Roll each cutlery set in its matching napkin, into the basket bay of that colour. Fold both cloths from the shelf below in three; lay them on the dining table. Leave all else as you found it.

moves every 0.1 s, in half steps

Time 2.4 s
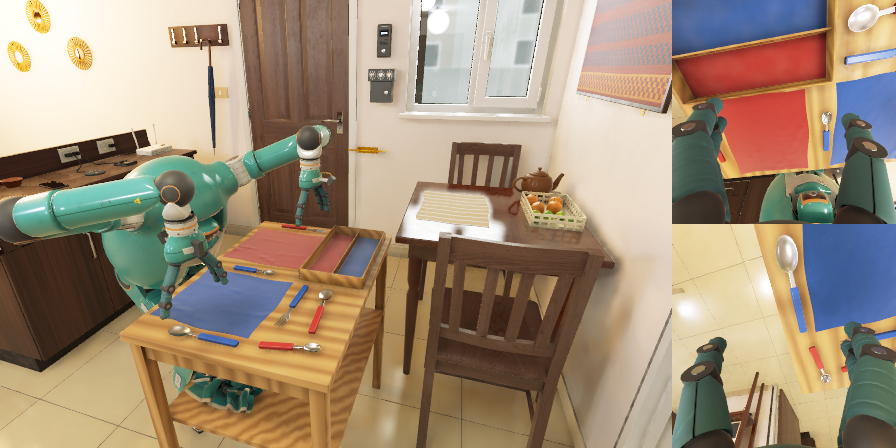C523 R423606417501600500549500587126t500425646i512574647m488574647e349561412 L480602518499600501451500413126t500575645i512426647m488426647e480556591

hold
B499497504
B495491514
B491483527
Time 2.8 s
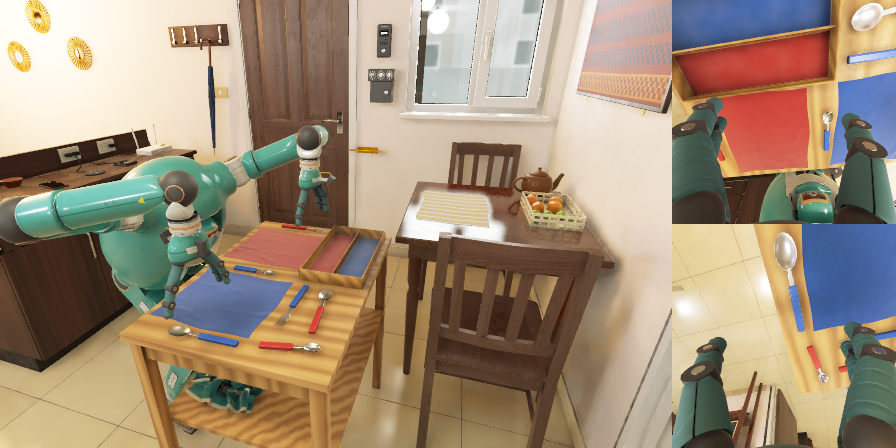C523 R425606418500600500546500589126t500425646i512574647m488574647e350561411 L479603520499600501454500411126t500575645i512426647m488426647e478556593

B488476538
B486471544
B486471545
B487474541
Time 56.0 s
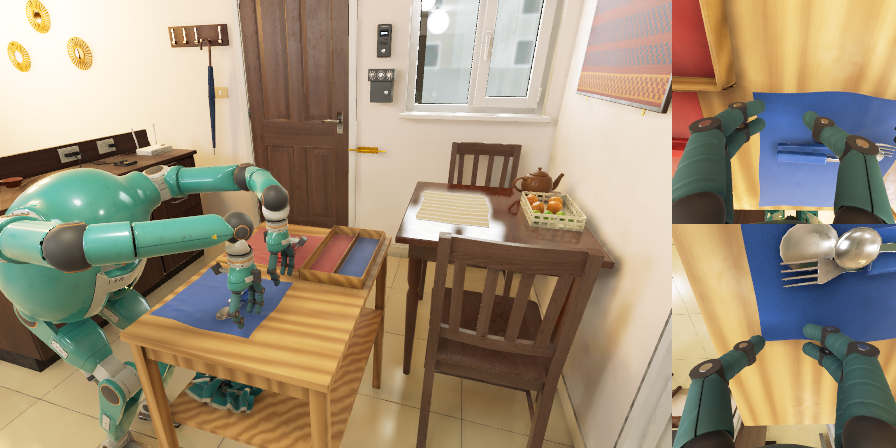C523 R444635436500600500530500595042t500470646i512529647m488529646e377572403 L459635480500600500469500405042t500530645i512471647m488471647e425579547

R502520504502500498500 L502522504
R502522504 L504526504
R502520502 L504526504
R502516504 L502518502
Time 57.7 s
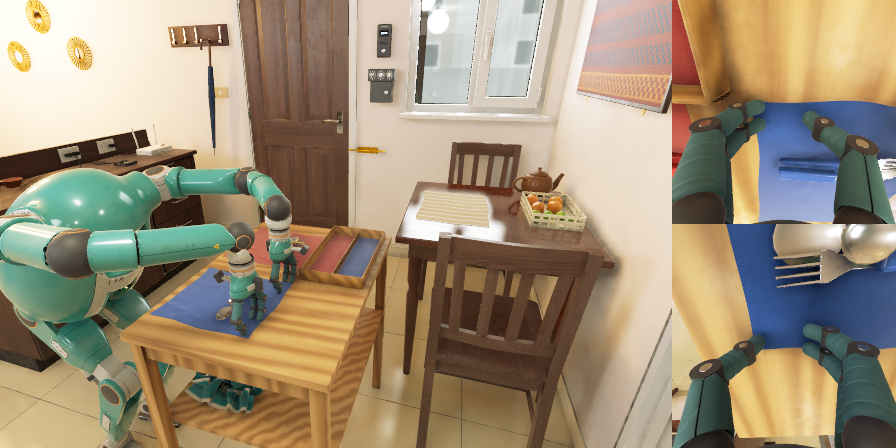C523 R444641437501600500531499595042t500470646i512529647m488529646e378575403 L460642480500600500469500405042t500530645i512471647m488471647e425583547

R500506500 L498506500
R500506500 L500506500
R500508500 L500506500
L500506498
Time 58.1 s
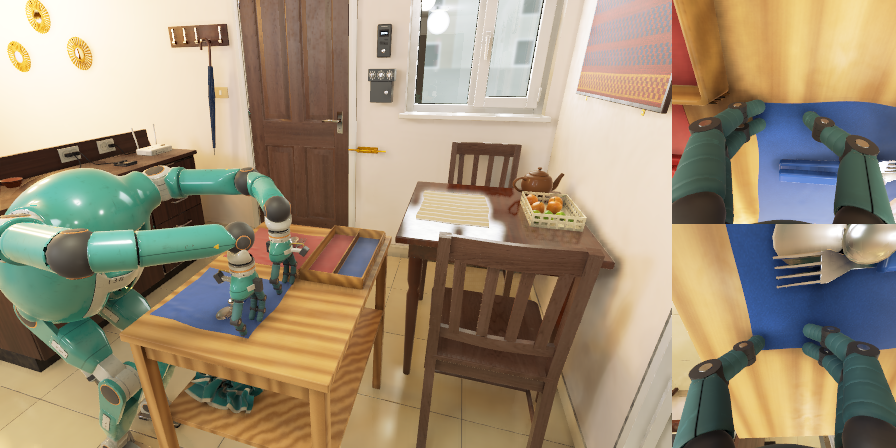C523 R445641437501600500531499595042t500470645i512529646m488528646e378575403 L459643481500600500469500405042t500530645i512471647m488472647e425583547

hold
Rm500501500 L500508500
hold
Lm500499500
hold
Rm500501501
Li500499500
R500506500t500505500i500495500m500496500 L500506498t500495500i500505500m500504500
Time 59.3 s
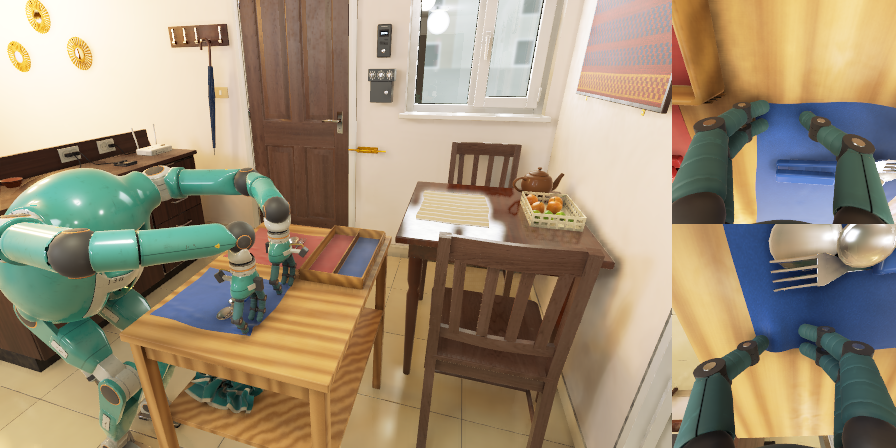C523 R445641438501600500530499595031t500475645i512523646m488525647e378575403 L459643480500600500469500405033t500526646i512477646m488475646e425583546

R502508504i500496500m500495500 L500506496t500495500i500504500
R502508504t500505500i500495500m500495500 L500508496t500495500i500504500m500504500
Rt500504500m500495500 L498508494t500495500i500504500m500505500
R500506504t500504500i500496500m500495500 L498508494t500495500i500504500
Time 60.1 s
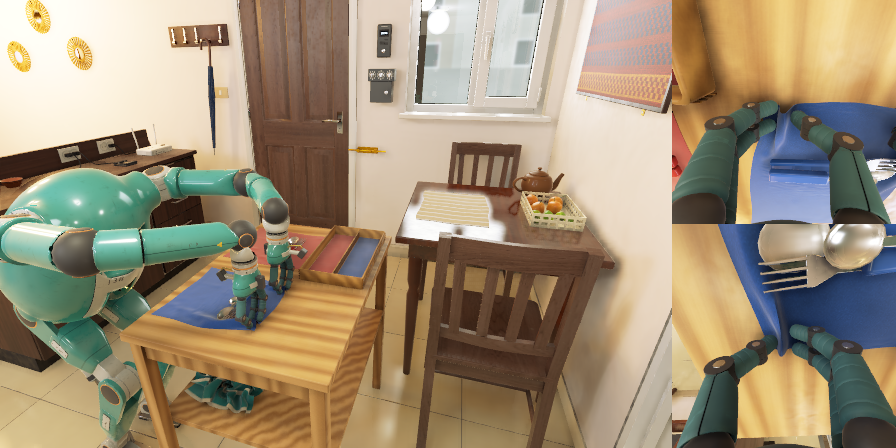C523 R446641440501600501531499595013t500485645i512514646m488516647e379576405 L458643477500600499469499405014t500515646i512486646m488484646e425583545

R502506504t500504500i500495500m500495500 L500506496t500495500i500504500m500504500
Rt500504500i500495500m500495500 L500508498t500495500i500504501m500504501
R500508500t500504500i500495500m500495500 Lt500495500i500504500m500504500
Rt500504501i500495500m500495500 Lt500499500i500505500m500504500
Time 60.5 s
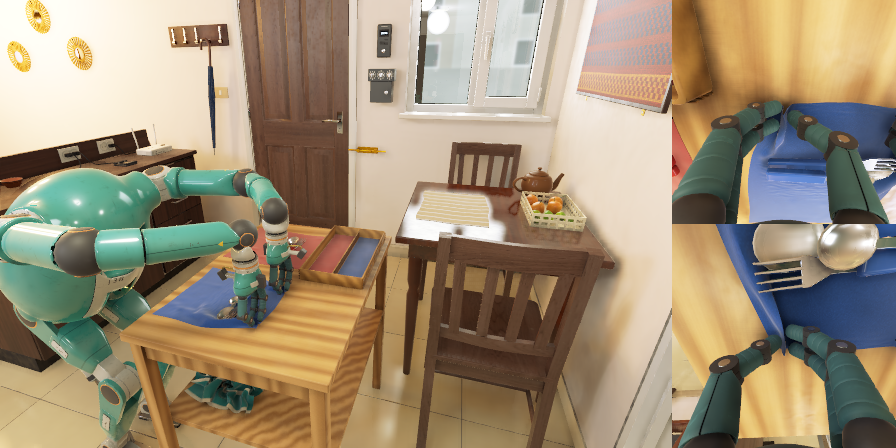C523 R446641441501600501530499595004t500490645i512509647m488512647e379576405 L458643477500600499469499405006t500512646i512490647m488488647e425583544

Rt500504501i500495500m500495500 Li500506500m500505500
Rt500504501i500494500m500494500 Lm500505500
Rt500505500i500494500m500494500 L500506502i500505500m500505500
Rt500506499i500494499m500498499 Li500506500m500505500
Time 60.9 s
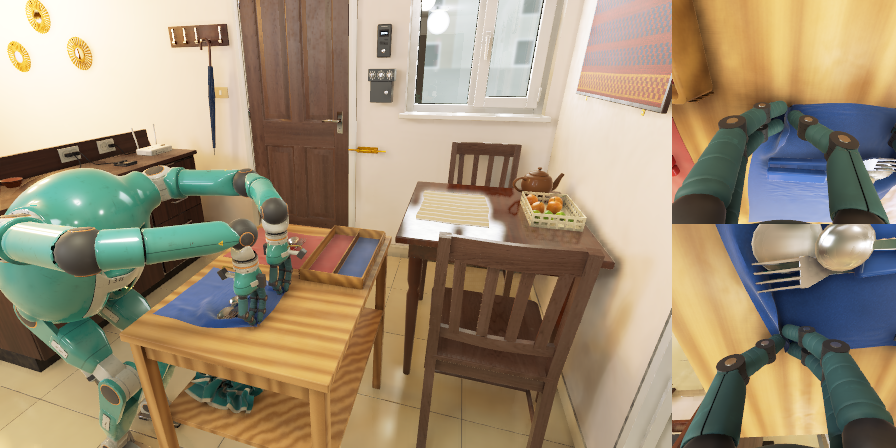C523 R446641441501600501530499595000t500493646i512506648m488509648e379576405 L458643477500600499469499405002t500513646i512496647m488493647e425583544

Rt500506498i500494498m500494498 Lm500505500
Rt500515492i500486493m500486494 Lm500505500
Rt500524486i500479489m500480491 Lt500498499m500501499
Rt500527483i500476487m500479489 Lt500488495i500509495m500507496
Rt500526483 Lt500479489i500516491m500514492
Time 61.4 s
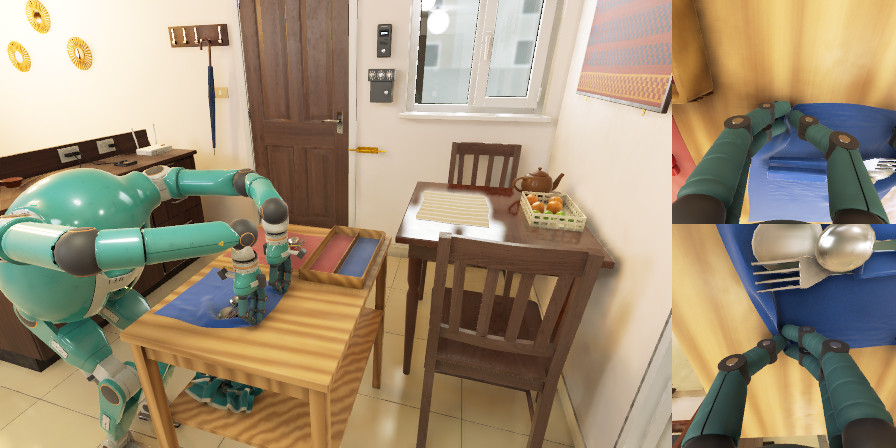C523 R446641441501600501530499595000t500495646i512506647m488506647e379576405 L458643477500600499469499405000t500513646i512499647m488497646e425583544

Lt500472485i500520488m500519490
L502506502t500474485
R498508494
R498504496498500500500 L500500502502500498500
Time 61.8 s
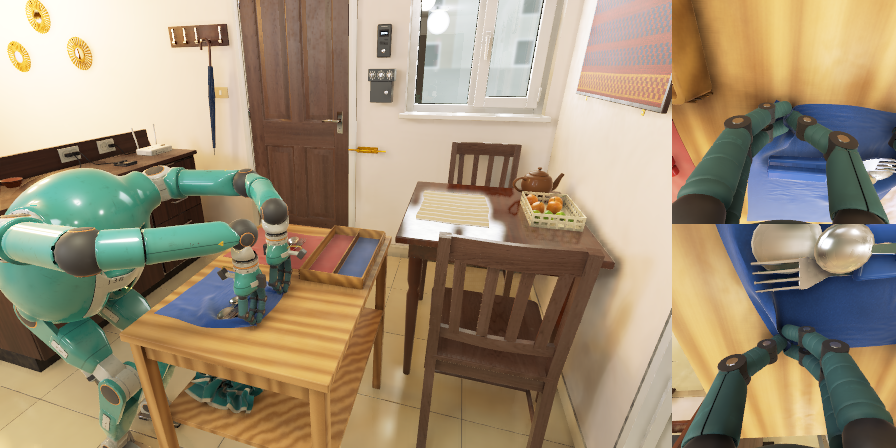C523 R446641441501600501530499595000t500495645i512506647m488506646e379576405 L458643477500600499469499405000t500511645i512500646m488499645e425584544

R496498496496502498500 L498494504502500496500
R490488499496502494500 L494484504499500492500
R486476501495500488500 L489474507497500490500
R482472503493500487500 L485470507497500486500
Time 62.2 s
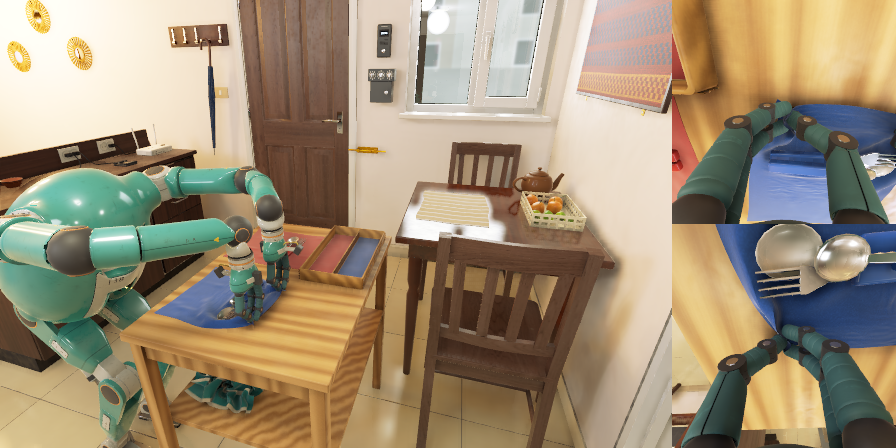C523 R444638441506600498531500595000t500495645i512506647m488506646e377573403 L457640477505600499469500405000t500511645i512500646m488499645e425581547

R480472504493500487500 L483472509495500484500
R478476504495500486500 L479476512495500484500
R476478504495500484500 L477478512495500484500
R476484504495500484500 L475484510497500484500
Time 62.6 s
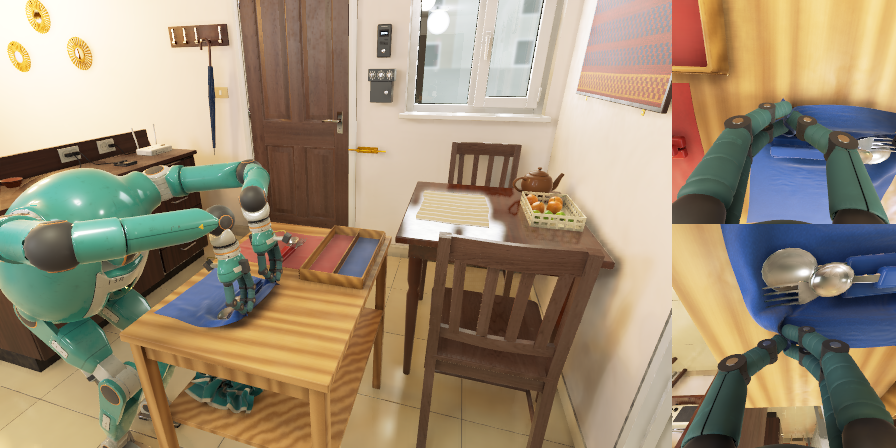C523 R440633442517598494531500595000t500495645i512506647m488506646e373568398 L452634479517598494469500405000t500511645i512500646m488499645e426578555

R474488504495500484500 L475488512497500484500
R474490504493500485500 L477490512495500484500
R474490506493500485500e481482485 L477490512495498486500
R476494504495502486500e483480489 L479494512497498486500
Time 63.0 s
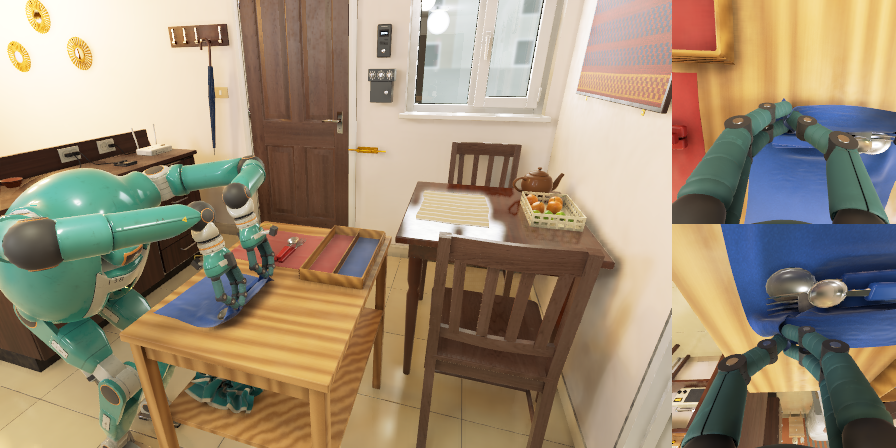C523 R435630444529595490531500595000t500495645i512506648m488506646e368565394 L447632481529595491469500405000t500511645i512500646m488499645e425576561

R478496502495502490500e487488491 L481496510497500488500
R484498501497500492500 L487498507497500492500
R490500501 L492500507500498496500
R496502498498500498500
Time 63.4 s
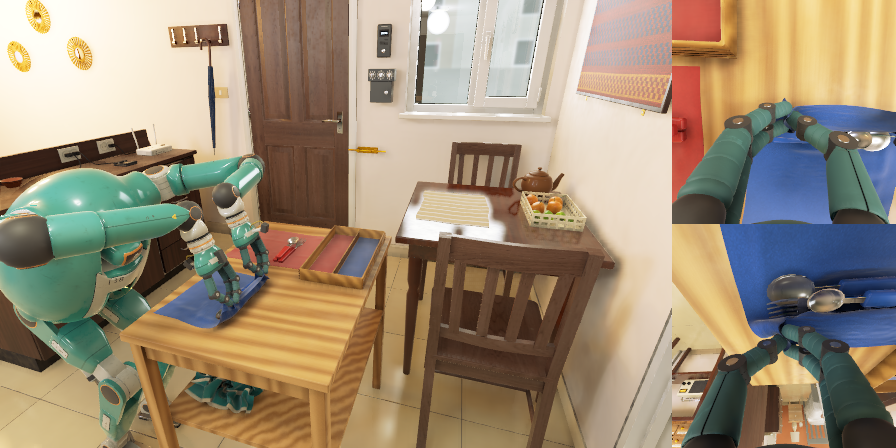C523 R431629445535593489531500595000t500495645i512506648m488506646e366564392 L444631482535593489469500405000t500511645i512500646m488499645e425575563

L502500504502500498500
hold
hold
R496500496500502498500 L498502504500498498500
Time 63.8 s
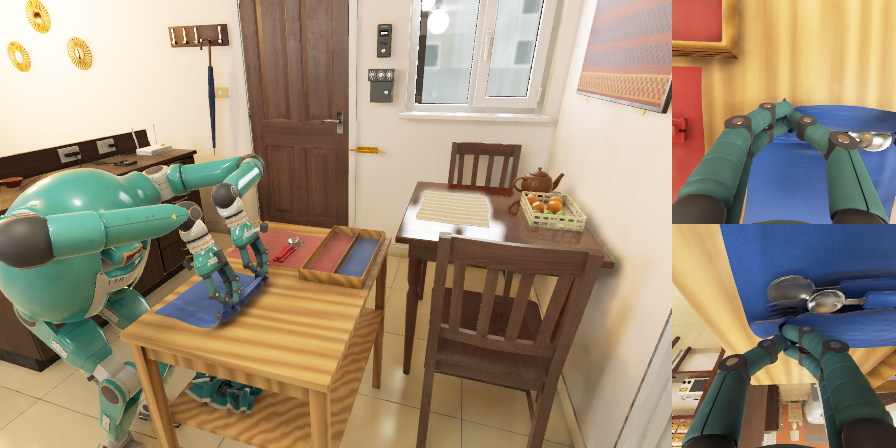C523 R431630445535593488531500595000t500495645i512506648m488506646e366564392 L444631482536593489469501405000t500511645i512500646m488499645e425575563

R494500498498502496500 L494502504500498496500
R490502501495500492500 L491502507497500492500
R484504503495500488500 L485504507497500488500
R478504506495502486500 L479506510495498486500
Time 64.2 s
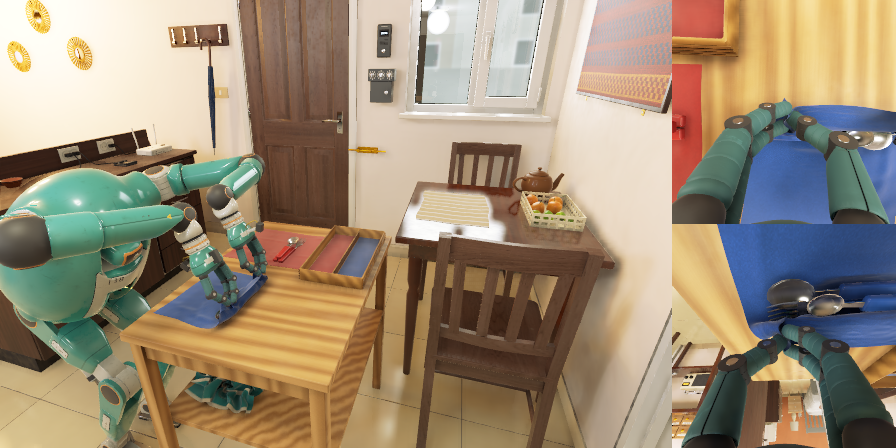C523 R429630446541590487531500595000t500495645i512506648m488506646e365563391 L441632482541590487469500405000t500511645i512500646m488499645e425575564

R476506506495500484500 L477508510495498484500
R475508508495500482500 L477510510495498482500
R475510508495502482500 L477510508495500482500
R474514506493502483500t500525484 L475516510495500482500
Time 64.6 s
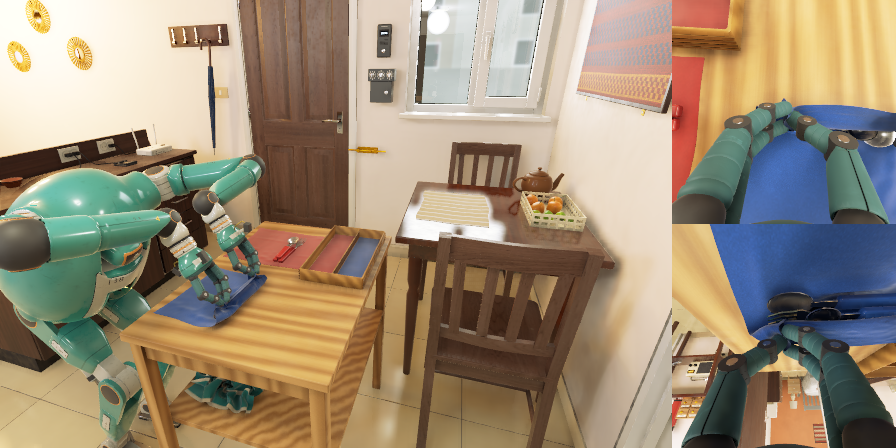C523 R424631448552584483531499595000t500495645i512506648m488506646e365564391 L436633484552584483469500405000t500511645i512500646m488499645e425576566

R474518506493500485500 L477520510495498482500
R476520506493500487500 L479520510497500484500e501508492
R480520506495500486500 L481518508497500488500
R486516503497500490500 L486514505497500492500
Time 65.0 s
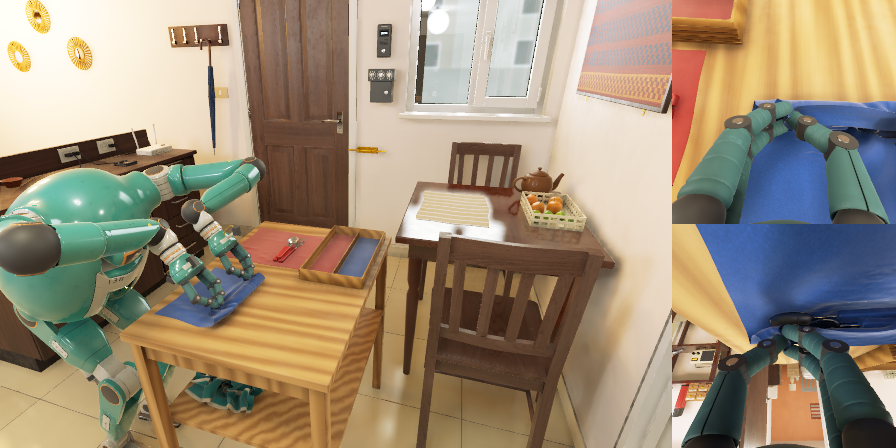C523 R420635449562576480531500595000t500495645i512506648m488506646e367567392 L432636486562576480469500405000t500511645i512501646m488499645e425579565

R490510501498500494500 L490514505500500496500
R496504500e502496502 L496510504500498498500
L500508502
hold
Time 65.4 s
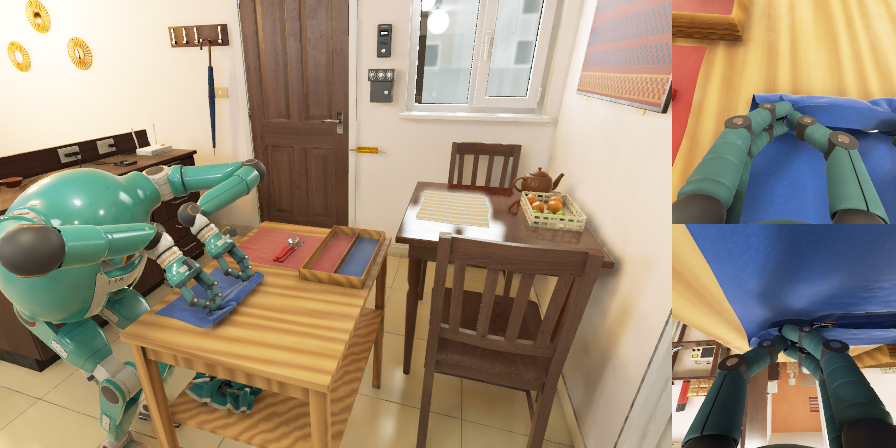C523 R418636449564574479531500595000t500495645i512506648m488506646e368568392 L430637486564574479470499405000t500511645i512501646m488499645e426580564

hold
R498502498i500477488m500481490 L500506504t500475486m500516491
R496502498t500514490i500487492m500490494 Lt500484491i500508494m500506495
R492502497t500493498i500507498m500508499 L496506506502500500500t500503498i500487500m500488500
R490502497t500477500i500520499m500521500 L495508510t500517500i500478500m500475501
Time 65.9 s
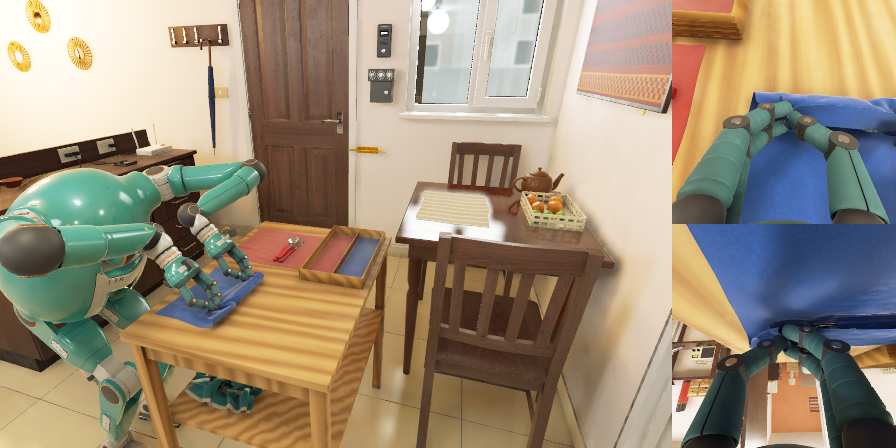C523 R418636449564574479531500595000t500495645i512506647m488506646e367568392 L430638486564574479469499405000t500511645i512500645m488498645e426580564

R486504497t500474502i500523500m500522501 L491508513t500520501i500477501m500475501
R484502499500500502500t500479502 L489504511502500502500t500517502i500478501m500480501
R484500499t500492500i500508500m500508500 L489502509t500507501i500487501m500491501
R484500499m500502500 L489502509i500494501
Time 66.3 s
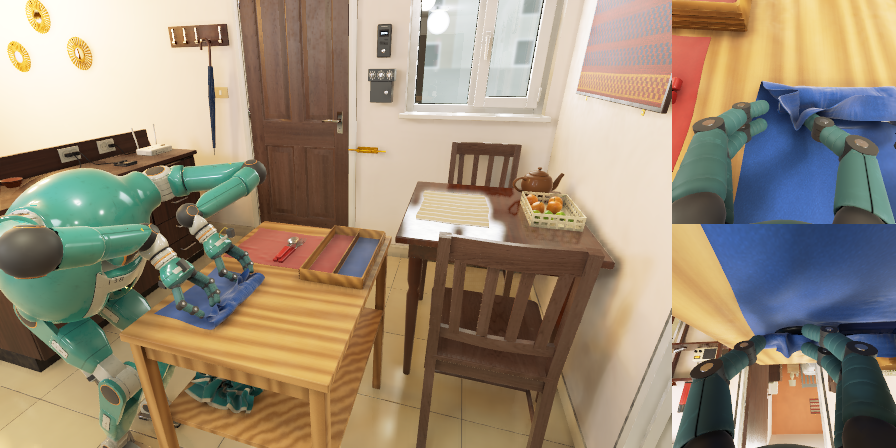C523 R414637449563575479531500595041t500470646i512528647m488528647e367568391 L428639489563575480469500405039t500529645i512474646m488472646e426581565

R484500497500500502500 L487502511502500502500
R484500497500500504500 L487502511
R484498499500500504500 L489502509500500504500
R486500501 L491502509
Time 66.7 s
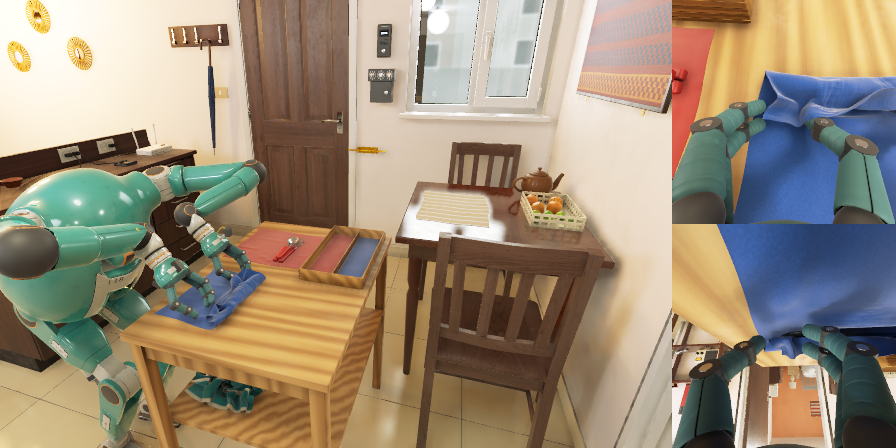C523 R410637448562576479531501595040t500471645i512528647m488528646e366567390 L425640491562576481469501405041t500530646i512472647m488472647e425581566

R492500501502500502500 L492500507500500502500
R496500500
L498500500
hold
R500500500
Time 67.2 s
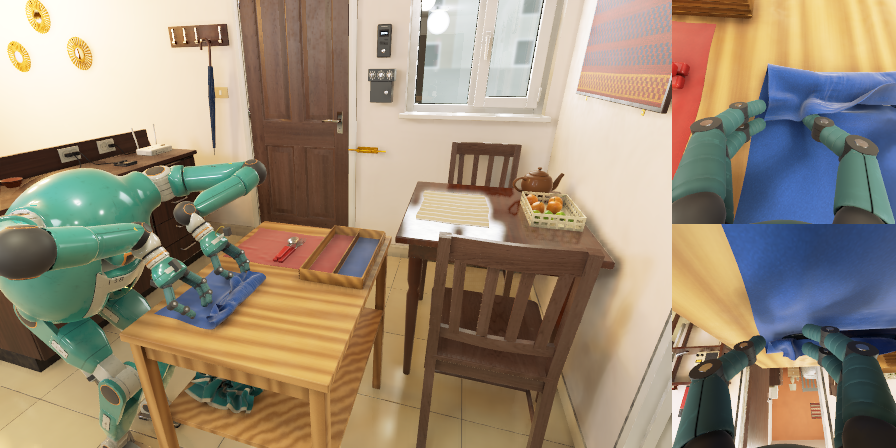C523 R409637448561577480531500595040t500471645i512528647m488528646e365567390 L424640492561577481469500405041t500530646i512472647m488472647e425581567

hold
L500500500502500502500
R496496500500500504500 L498496500502500504500
R494490502503500508500 L494490502502500506500
R490482505505500514500 L486480505503500514500
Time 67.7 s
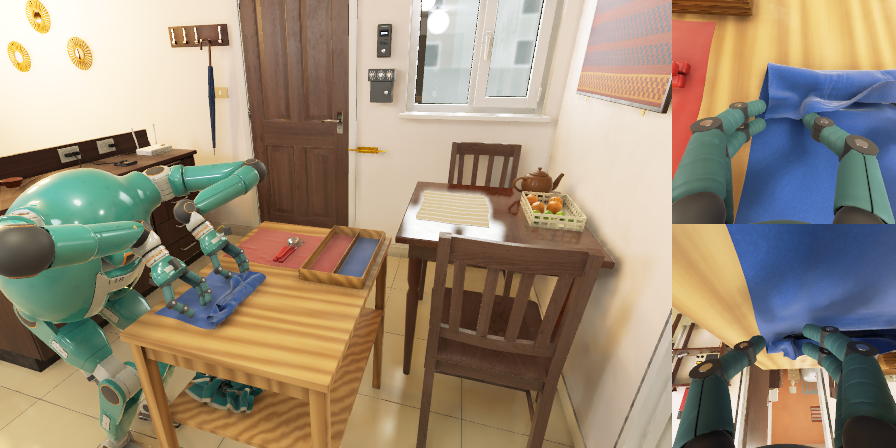C523 R408636449559579481531500595040t500471645i512528647m488528646e364566389 L423639492559579482469501405041t500530646i512472647m488472647e425580567

R483476507506500520500 L481470508506500520500
R477474510508498523500 L477468510508500523500e495464512
R475476510510498527500 L473474510508500527500
R473482512510500529500 L469482510508500529500
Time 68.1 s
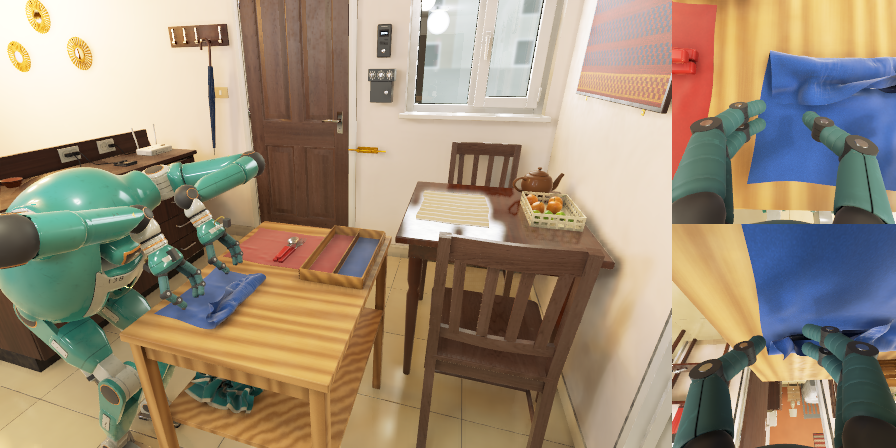C523 R403630451544589486530500595040t500471645i512528647m488528646e361561388 L417632494544589486469500405041t500530646i512472647m488472647e424573570

R469490514508500529500 L469490512510500529500
R469492512508500529500 L469492512510500529500
R469494512510500527500 L469494510510500529500
R467496513510500527500e494494498 L467496511508500529500
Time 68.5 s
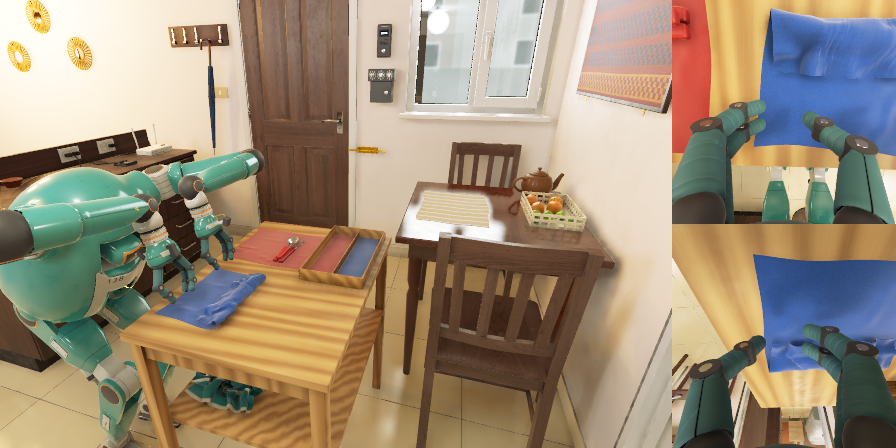C523 R395629454524597492530500595040t500471645i512528647m488528646e360559388 L410631497523597493469500405041t500530646i512472647m488472647e424572571

R465498513510500529500 L467498513508500527500
R467496513508500527500e500502498 L471498514508500525500e498498504
R471498510508500521500e502504502 L475498510508500521500
R479500510505500516500 L481500508505500516500
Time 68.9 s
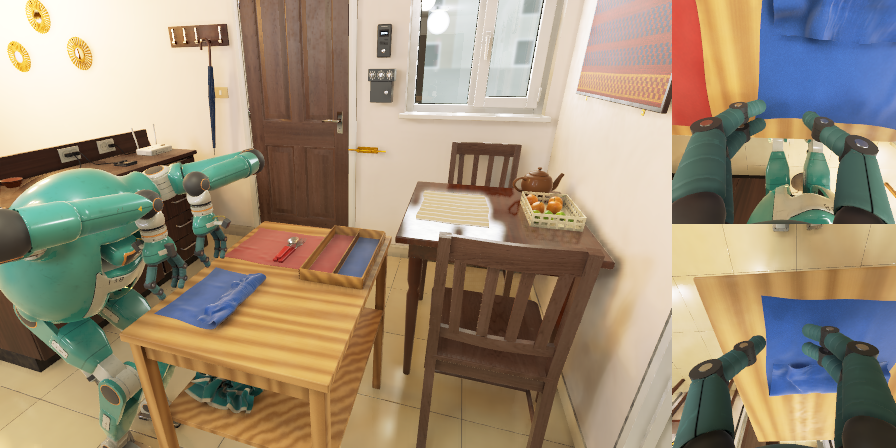C523 R389628456506600498530500595040t500471645i512528647m488528646e359559388 L403630500506600498469500405041t500530646i512472647m488472647e423572572

R488500505503502510500 L488502505505500510500
L496500502502500506500
R498502500500500502500 L498500500
hold
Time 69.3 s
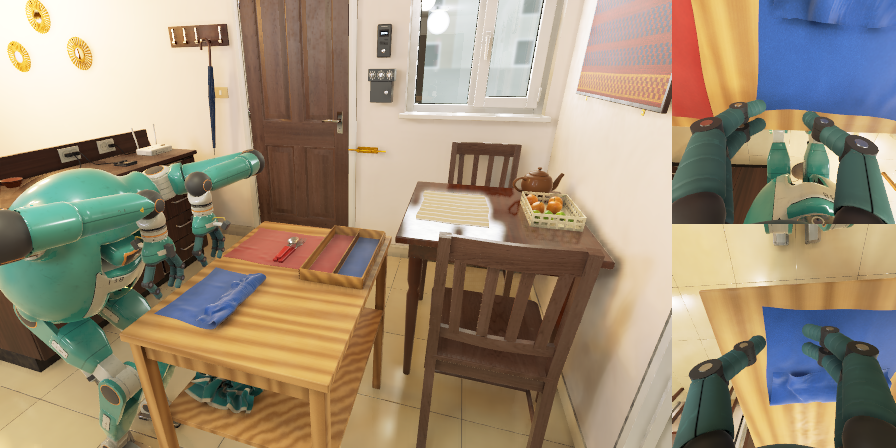C523 R386628457500600500531500595040t500471645i512528647m488528646e360559388 L401630501499600500469500405041t500530646i512472647m488472647e424573572

hold
R500504500 L500504500
R500508500 L500510502
R498516502 L500518504
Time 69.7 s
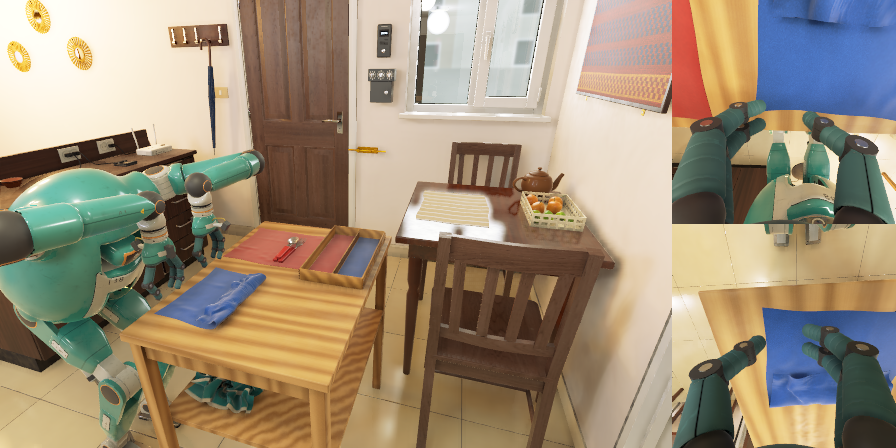C523 R386629457499600500531500595040t500471645i512528647m488528646e360560388 L401631501499600500469500405041t500530646i512472647m488472647e424573572

R496524506 L500524504500500498500
R496532506500500498500 L500532504
R498534506 L500536504
R498532506 L500532504
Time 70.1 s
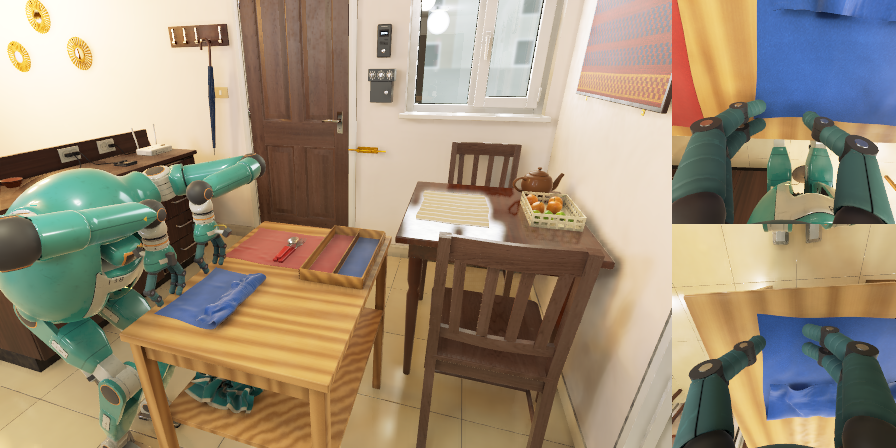C523 R385636459500600500530500595040t500471645i512528647m488528646e362563389 L401638502500600500469500405041t500530646i512472647m488472647e424577572

R496528506 L500528504
R496520502 L500520504
R500512502 L500512502
hold
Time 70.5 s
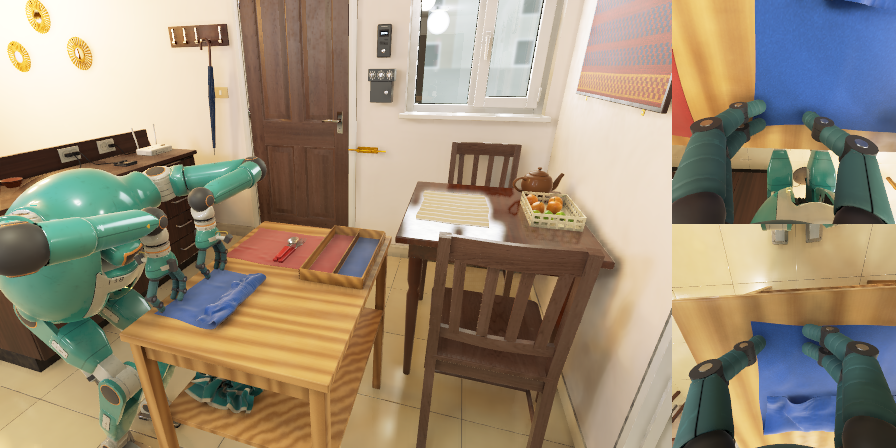C523 R385640459500600500530500595040t500471645i512528647m488528646e364566389 L401642502500600500469500405041t500530646i512472647m488472647e424580573

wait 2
R500500500
R500502500 L500504500
R500504500 Lm500501500
R500506500 Li500499500
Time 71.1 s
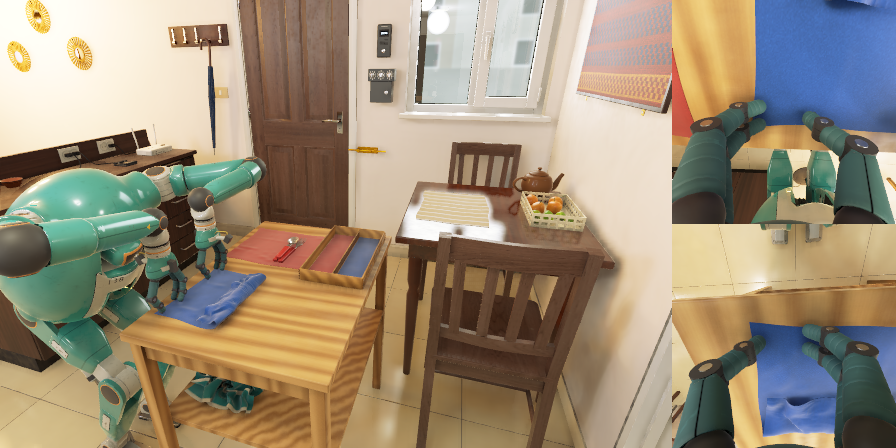C523 R385641460500600500531500595040t500471645i512528647m488528646e364566389 L401642502500600501469501405041t500530646i512472647m488472647e424580573

R500506500
Lt500499500
R500506498
hold
R500504498t500500501
hold
Rm500501501
hold
Ri500500501
R500506500t500505500i500496500m500495500 L500504498t500495500i500505500m500505500
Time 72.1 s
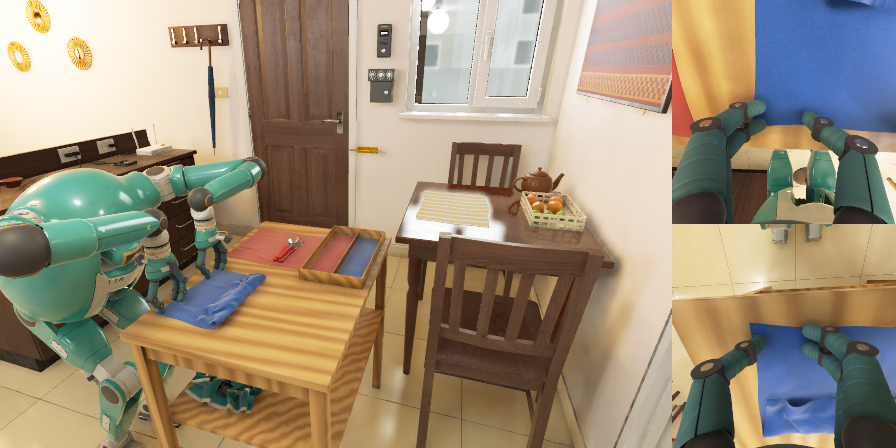C523 R385641459500600500530500595040t500471646i512528647m488528647e364566389 L401642502500600500469501405040t500529646i512472647m488472647e424580573

R502504504i500495500 L500504496
R502504504t500506500i500495500m500495500 L500504494t500495500i500505500
R502504504t500506500i500495500m500495500 L500504496t500494500i500505500m500505500
R502504504t500505500i500495500m500495500 L500504496i500505500m500505500
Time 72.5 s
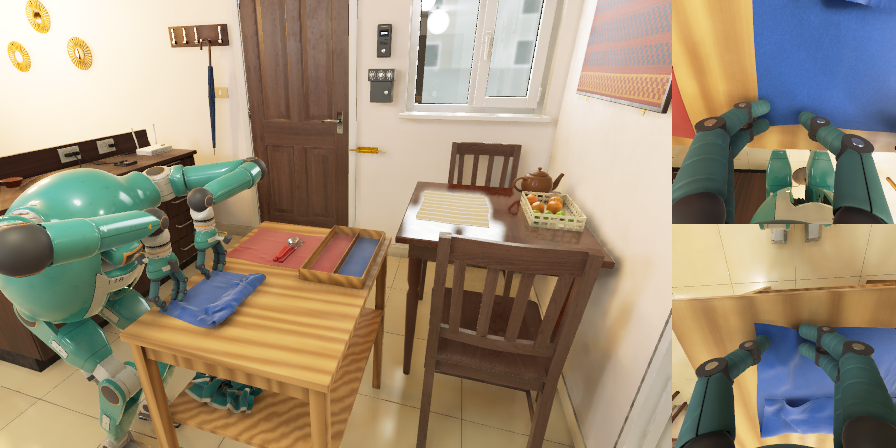C523 R385641460500600500530500595030t500477646i512524647m488524647e365566390 L401642501500600500469500405031t500525646i512477647m488477646e424580572

R502504504t500505500i500495500m500495500 L500504494t500494500i500505500
R502504504t500505500i500495500m500495500 L500504494t500494500i500505500m500505500
R500504506t500505500i500495500m500495500 L500504496t500494500i500505500m500505500
R500504506t500505500i500495500m500494500 L498504496t500494500i500505500
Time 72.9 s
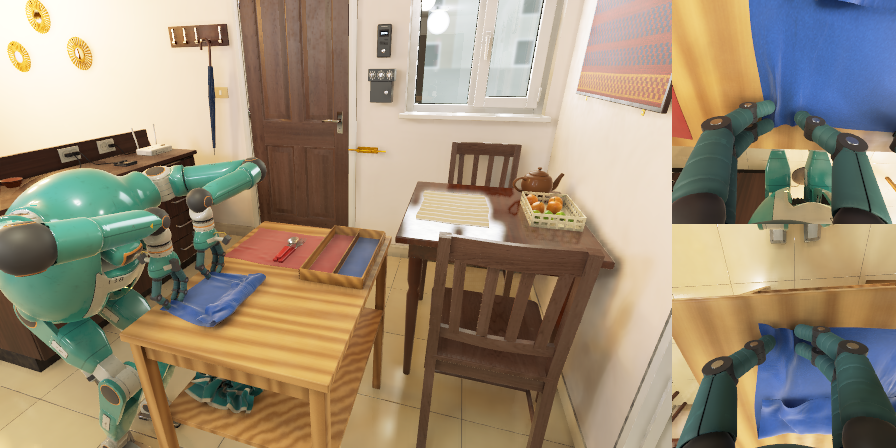C523 R386641462500600500531500595019t500483646i512519647m488519647e366566391 L400642500500600500469500405021t500520646i512483647m488482646e425580571

R502506504t500505500i500495500m500494500 L498504496t500494499i500505500m500505500
R502504504t500505500i500495500m500494500 L500504496t500494499i500505500m500505500
R500504504t500505500i500495500m500494500 L500504496t500494499i500505500
R502506504t500505500i500495500m500494500 L500504496i500505500m500505500
